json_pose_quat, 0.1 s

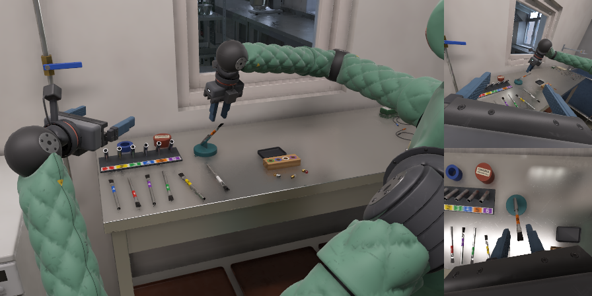R 715 -133 157, 30 -11 -95, -35 -94 0, 33. L 703 307 299, 27 -96 -7, -96 -26 -8, 110. Camera 41 836 618, 51 -74 -44, -83 -56 0
{"right": {"position": [0.715, -0.133, 0.157], "rotation": [0.030, 0.971, -0.174, 0.162], "gripper": 0.033}, "left": {"position": [0.703, 0.307, 0.299], "rotation": [0.391, 0.564, -0.466, 0.559], "gripper": 0.110}}

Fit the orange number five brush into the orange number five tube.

{"right": {"position": [0.717, -0.134, 0.153]}}
